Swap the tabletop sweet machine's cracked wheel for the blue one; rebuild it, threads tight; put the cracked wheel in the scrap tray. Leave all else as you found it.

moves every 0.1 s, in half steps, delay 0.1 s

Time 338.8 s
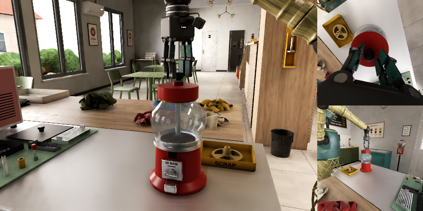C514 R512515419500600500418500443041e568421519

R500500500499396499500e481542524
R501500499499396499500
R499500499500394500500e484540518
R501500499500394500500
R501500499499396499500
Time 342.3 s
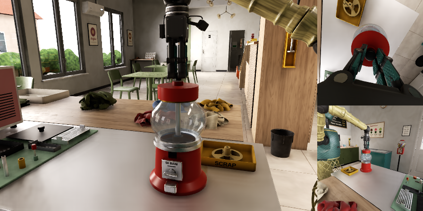C514 R512515420500600500468500405027e565428523

R502500493500610500500e516460474
R502500493501610501500
R502500493500612500500e521456467
R502500493500612500500
R500500494500612500500e524454461
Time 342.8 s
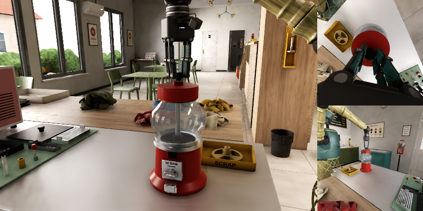C514 R512515420500600500402500479027e570417516

R499500493501612501500
R499500493501610501500e527450450
R499500493501610501500
R499500496501612501500e533450442
R499500496501612501500
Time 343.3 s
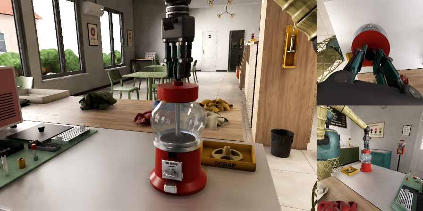C514 R513515419501600500432500573027e578404504

R497500494501610501500
R497500494503612503500e536452422
R497500494503612503500
R497500497503612500500
R497500497503610500500e538466406
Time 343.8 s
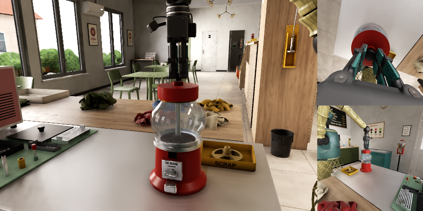C514 R513515419500600499530501595027e587391487

R497500497504610502500
R497500497503612500500e538476398
R497500497504612499500e535484401
R499500496504612499500
R500500497503610500500
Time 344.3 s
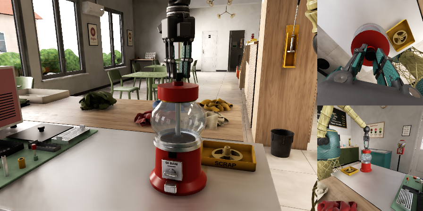C514 R512515419500600499597500522027e597384463

R500500497501610499500e533502400
R500500497501612499500
R500500497501602499500e527510409
R502500496501560499500
hold
